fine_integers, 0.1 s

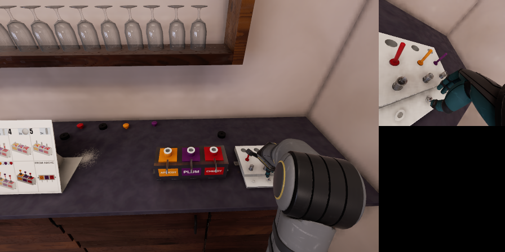R 447 -197 62, 0 0 -100, 51 -86 0, 24, tips 13 21 104, 18 57 105, 4 58 105. Base. Camera 25 155 662, 78 -3 -63, -4 -100 0
44738,-19680,6247,-30273,-8241,30,2419,1276,2067,10425,1755,5741,10515,354,5751,10523,0,0,0

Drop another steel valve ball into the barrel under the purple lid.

44703,-19949,5328,-30312,-8110,27,2391,1292,2060,10423,1752,5713,10513,358,5731,10518,-2,-3,1
